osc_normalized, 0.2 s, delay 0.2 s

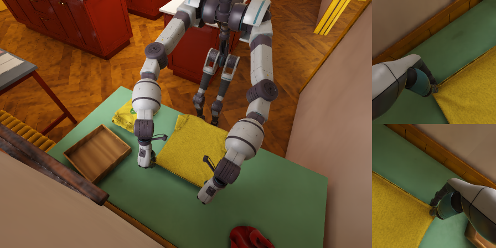R 965 23 52, -29 6 -96, 95 8 -29, 0, tips 23 52 154, 33 68 156, 5 60 154. L 965 343 51, -30 -5 -95, -95 9 29, 0, tips 21 -48 154, 25 -65 155, 6 -63 154. Base. Camera 1232 350 974, -51 -26 -82, -48 88 2

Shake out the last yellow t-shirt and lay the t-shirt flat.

[0.031, 0.003, -0.032, -0.036, 0.003, 0.014, 1.00, 0.000, 0.000, 0.000, 0.000, 0.000, 0.000, 0.000, 0.000, 0.000, 0.037, 0.002, -0.039, 0.049, -0.013, -0.009, 1.00, 0.000, 0.000, 0.000, 0.000, 0.000, 0.000, 0.000, 0.000, 0.000, 0.000, 0.000, 0.000]
